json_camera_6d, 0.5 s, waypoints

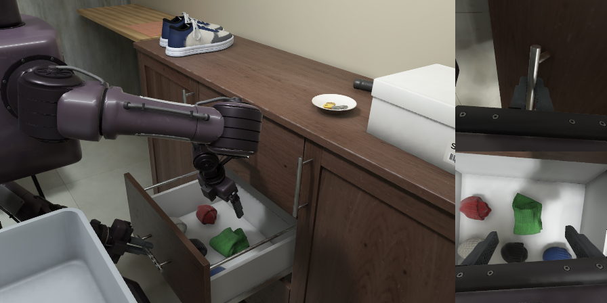R -6 157 1177, 25 70 67, 70 34 -62, 105. L -234 281 1164, 79 34 52, 46 -88 -12, 12. Base. Camera 1256, 0 -88 -48
{"right": {"position": [-0.006, 0.157, 1.177], "rotation": [0.669, -0.621, 0.409, 0.701, 0.344, -0.625], "gripper": 0.105}, "left": {"position": [-0.234, 0.281, 1.164], "rotation": [-0.413, -0.331, 0.849, 0.459, -0.880, -0.120], "gripper": 0.012}, "base": [0.000, 0.000, 0.000]}

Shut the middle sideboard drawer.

{"right": {"position": [-0.011, 0.094, 1.100], "rotation": [0.675, -0.617, 0.405, 0.694, 0.345, -0.632], "gripper": 0.105}, "left": {"position": [-0.240, 0.286, 1.162], "rotation": [-0.412, -0.329, 0.850, 0.470, -0.876, -0.111], "gripper": 0.000}, "base": [0.000, 0.000, 0.000]}
